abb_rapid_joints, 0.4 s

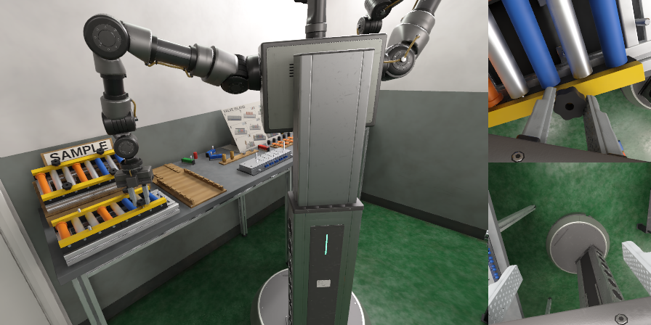R joints 169 34 -145 144 -45 37 -138, 317 -284 423, 0 0 -100, -62 -78 0, 110. L joints 48 127 -131 115 -12 -1 -102, -65 620 102, 0 0 -100, 20 -98 0, 31. Torso joints 807. Base. Camera -807 224 525, 93 3 -38, 1 -100 -7
T_ROB_R: MoveAbsJ [169.3,34.1,-145.5,143.9,-44.7,37.4,-138.1], vmax, fine, tool0;
T_ROB_R: g_MoveTo 110.0;
T_ROB_L: MoveAbsJ [48.4,126.9,-131.5,115.1,-11.9,-0.9,-102.5], vmax, fine, tool0;
T_ROB_L: g_MoveTo 30.8;
Set_torso [806.6];
Set_base [0.0,0.0,0.0];

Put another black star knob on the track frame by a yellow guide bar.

T_ROB_R: MoveAbsJ [169.2,34.0,-145.4,144.0,-44.6,37.2,-137.9], vmax, fine, tool0;
T_ROB_L: MoveAbsJ [45.0,124.5,-132.8,114.8,-6.9,-0.8,-142.2], vmax, fine, tool0;
T_ROB_L: g_MoveTo 0.0;
Set_torso [807.5];
Set_base [0.2,0.0,0.0];
